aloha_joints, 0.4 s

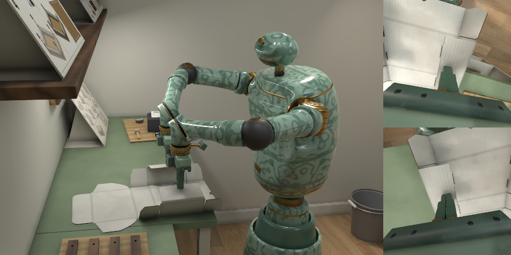R joints 114 10 -113 83 131 -85 92, 523 -21 105, 0 0 -100, -1 100 0, 0. L joints 108 36 -104 97 123 -95 89, 523 173 104, 0 0 -100, 0 100 0, 0. Torso joints 261. Base. Camera 819 1412 766, -24 -91 -33, -97 25 2
[1.879, 0.631, -1.816, 1.697, 2.146, -1.665, 1.552, 0.00, 1.983, 0.167, -1.971, 1.447, 2.278, -1.481, 1.613, 0.00, 0.261, 0.000, 0.000, 0.000]

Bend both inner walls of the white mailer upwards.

[1.945, 0.602, -1.805, 1.694, 2.230, -1.711, 1.586, 0.00, 2.032, 0.140, -1.941, 1.419, 2.351, -1.536, 1.626, 0.05, 0.261, 0.000, 0.000, 0.000]
